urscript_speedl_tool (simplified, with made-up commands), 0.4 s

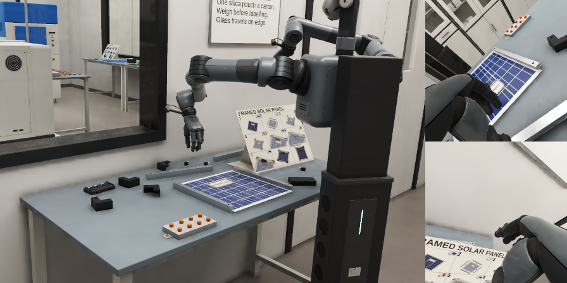R 300 194 2038, 0 100 0, -25 0 97, 96, tips 17 -13 122, 29 106 123, 6 107 125, -18 107 121. L -71 495 1880, 1 100 0, -51 0 86, 42, tips 16 -17 124, 26 -76 125, 6 -76 124, -13 -40 67. Base. Camera 620, 1 24 97, 100 -4 0

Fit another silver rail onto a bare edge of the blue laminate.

right: speedl(in_tool([0.000, 0.000, 0.000, 0.00, 0.00, 0.00]), a=5)
right: rq_move(0)
right: set_thumb([0.000, 0.000, 0.000])
right: set_index([0.000, 0.000, 0.000])
right: set_middle([0.000, 0.000, 0.000])
right: set_ring([0.000, 0.000, 0.000])
left: speedl(in_tool([0.001, 0.001, 0.024, 0.00, 0.00, 0.00]), a=5)
left: rq_move(143)
left: set_thumb([0.000, 0.000, 0.000])
left: set_index([0.000, 0.000, 0.000])
left: set_middle([0.000, 0.000, 0.000])
left: set_ring([0.000, 0.000, 0.000])
set_base([0.000, 0.000, 0.000])
